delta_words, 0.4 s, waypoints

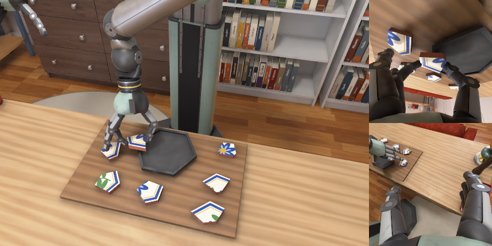R -486 423 796, 20 64 -74, -97 0 -26, 126, tips 0 -75 145, 23 74 147, 0 74 147, -23 74 147. L -140 626 571, 2 93 -36, 98 5 21, 44, tips 0 35 145, 23 -79 144, 0 -26 146, -23 -79 144. Base. Camera 693, 0 70 71, 100 0 0

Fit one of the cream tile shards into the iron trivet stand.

R away 1i500500500m500500500r500500500 L right 45 down 8 near 49 close 14t500486497i500502500m500519494r500502500 B500500500
